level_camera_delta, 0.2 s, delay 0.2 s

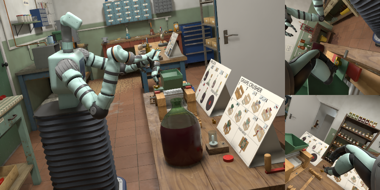R -16 288 1477, 29 86 42, 92 -38 13, 25, tips 13 20 104, 20 58 105, 5 59 105. L 34 469 1834, 24 97 -7, 29 0 96, 0, tips 18 -37 68, 15 -39 104, 5 -37 62. Base. Camera 1409, -4 27 96, 99 15 0

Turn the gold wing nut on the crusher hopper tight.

R500500500500500500499t500499500 L502500492t500500500i498493501m500500500 B500500500
